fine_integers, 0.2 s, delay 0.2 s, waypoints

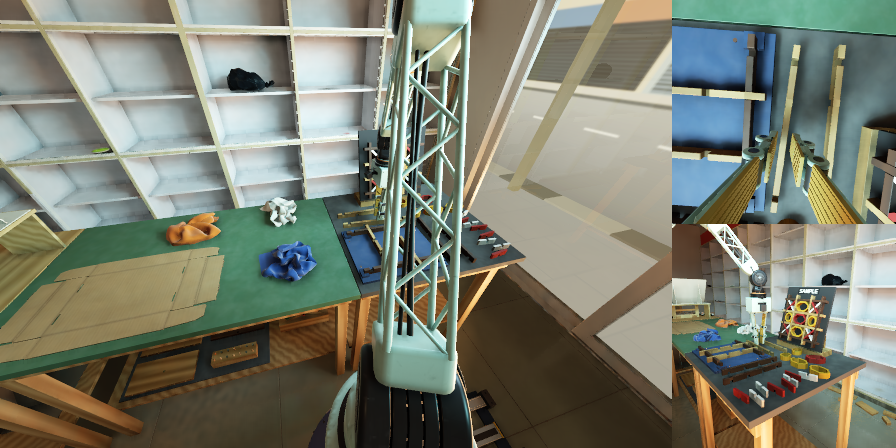R 451 -624 61, 0 0 -100, 79 -61 0, 24. Base. Camera 37 145 651, 52 -59 -61, -75 -66 0
45146,-62357,6112,-28193,-13809,6,2388,0,0,0

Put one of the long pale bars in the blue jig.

45063,-62449,4211,-28237,-13748,4,2388,19,23,0
